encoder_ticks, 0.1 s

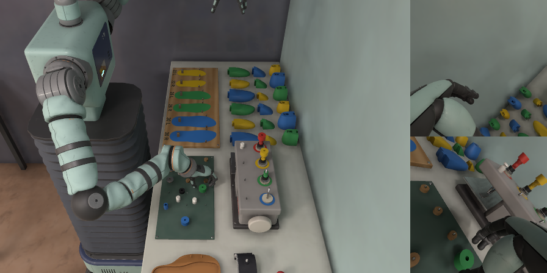R joints 16 53 -46 114 37 -64 64, 392 -218 884, 0 0 -100, 97 26 0, 40, tips 13 13 105, 20 65 105, 6 66 106. L joints 112 66 -75 106 118 -100 97, 471 143 1347, 0 0 -100, -100 0 0, 81, tips 13 10 103, 18 -89 104, 3 -90 105. Torso joints 380. Base. Camera 411 -997 1873, -1 72 -70, 100 1 0
2233,2648,1520,3347,2474,1317,2772,40,13,13,105,20,65,105,6,66,106,3319,2797,1192,3257,3388,906,3156,81,13,10,103,18,-89,104,3,-90,105,380,0,0,2048

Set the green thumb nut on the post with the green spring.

2230,2639,1516,3328,2461,1333,2764,36,13,17,105,20,62,105,5,62,106,3319,2797,1192,3257,3388,906,3156,81,13,10,103,18,-89,104,3,-90,105,380,0,0,2048
